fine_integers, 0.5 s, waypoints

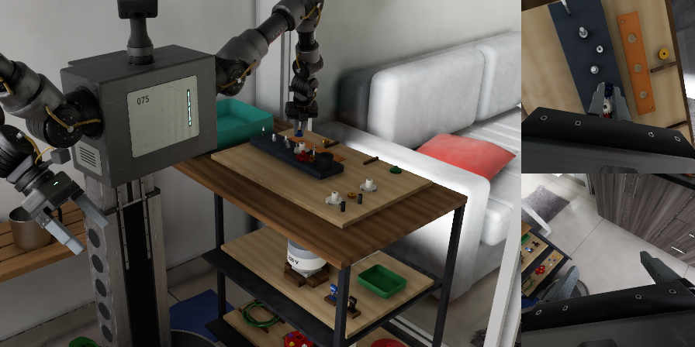R 407 -393 367, 62 34 -71, 60 -78 15, 110. L -33 726 130, -26 20 -94, 60 80 1, 14. Base. Camera 1281 -852 943, -62 65 -44, 72 69 0
40740,-39285,36683,-26247,-9808,-11455,11000,-3312,72561,12977,-8838,-26796,-1587,1360,0,0,0

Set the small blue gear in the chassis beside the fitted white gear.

40774,-39260,36685,-26251,-9809,-11456,11000,-4071,72144,11110,-8259,-26869,-1440,1,2,0,1
